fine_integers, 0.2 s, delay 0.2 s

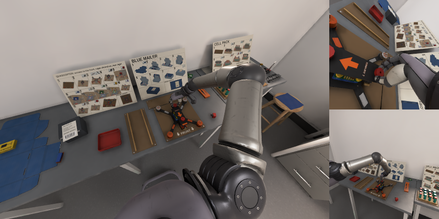R 512 -263 73, 1 0 -100, 42 91 0, 18, tips 12 21 104, 20 52 105, 5 51 105, -8 36 47. Base. Head -22 55. Camera 118 -30 666, 53 -21 -82, -38 -93 0
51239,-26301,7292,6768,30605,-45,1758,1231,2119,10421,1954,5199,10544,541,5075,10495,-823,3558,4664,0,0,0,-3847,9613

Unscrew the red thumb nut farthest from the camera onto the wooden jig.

50901,-26393,7293,-11013,29435,-34,294,1338,3495,10042,1880,4394,10271,521,4558,10280,-822,3610,4660,4,6,-3,-3845,9613
